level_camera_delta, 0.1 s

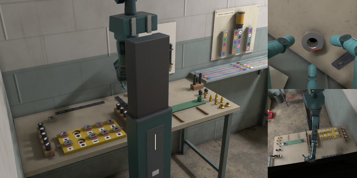R -63 926 2035, 6 100 7, -81 9 -59, 74, tips 0 -45 152, 39 23 152, -39 23 153. Base. Camera 990, -1 42 91, 100 3 0

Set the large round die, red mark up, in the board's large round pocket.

R502508501493500507492t500505500i496498500m505497500
